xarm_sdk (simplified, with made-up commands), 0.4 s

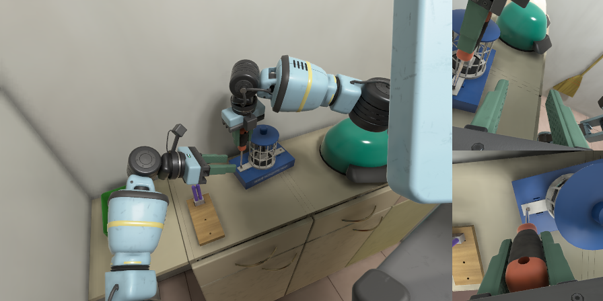R 608 -12 194, 9 -2 -100, -10 -100 1, 31. L 535 93 218, -23 -90 -36, -96 15 24, 44. Base. Camera 168 308 690, 61 -36 -71, -56 -83 -6
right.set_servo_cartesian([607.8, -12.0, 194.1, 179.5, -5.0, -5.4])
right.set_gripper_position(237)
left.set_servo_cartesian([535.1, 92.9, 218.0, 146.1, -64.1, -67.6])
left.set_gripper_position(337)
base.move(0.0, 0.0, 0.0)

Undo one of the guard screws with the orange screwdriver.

right.set_servo_cartesian([607.8, -12.3, 194.7, 183.8, -3.4, -58.7])
right.set_gripper_position(0)
left.set_servo_cartesian([535.0, 92.6, 218.0, 146.0, -64.2, -67.4])
base.move(0.0, 0.1, 0.0)
